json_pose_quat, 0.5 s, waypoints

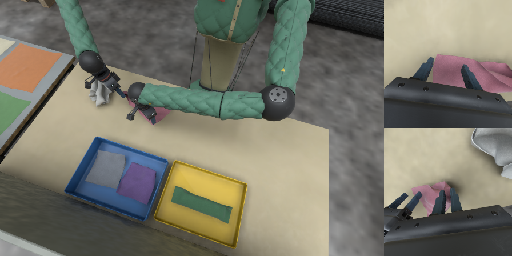R 605 -390 80, 0 33 -94, -52 -81 -28, 13. L 664 -224 42, 0 0 -100, -49 -87 0, 68. Base. Camera 988 84 847, -39 -9 -92, -31 95 4
{"right": {"position": [0.605, -0.390, 0.080], "rotation": [0.162, -0.950, 0.265, 0.044], "gripper": 0.013}, "left": {"position": [0.664, -0.224, 0.042], "rotation": [0.001, -0.968, 0.251, -0.001], "gripper": 0.068}, "base": [0.000, 0.000, 0.000]}

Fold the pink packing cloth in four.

{"right": {"position": [0.605, -0.392, 0.078], "rotation": [0.168, -0.950, 0.260, 0.046], "gripper": 0.007}, "left": {"position": [0.665, -0.230, 0.035], "rotation": [0.003, -0.979, 0.205, 0.000]}}
